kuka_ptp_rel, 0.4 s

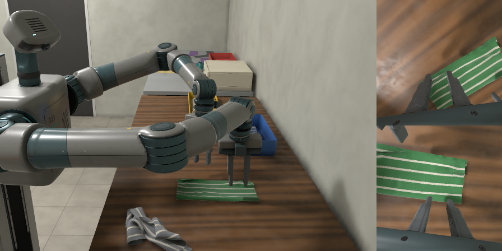R joints 97 14 -94 74 -83 83 -31, 707 -11 76, 6 10 -99, 100 1 6, 36. L joints 108 36 -107 106 -74 71 132, 590 129 76, 1 -17 -99, 91 -40 7, 36. Torso joints 568. Base. Camera 567 -1032 676, -3 93 -37, 100 4 2

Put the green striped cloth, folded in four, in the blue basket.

R: PTP_REL {A1 -0.95, A2 3.48, A3 -0.22, A4 9.19, A5 -0.15, A6 -0.99, A7 5.13}
L: PTP_REL {A1 -1.87, A2 -3.77, A3 -1.38, A4 -6.28, A5 0.72, A6 -1.36, A7 11.78}
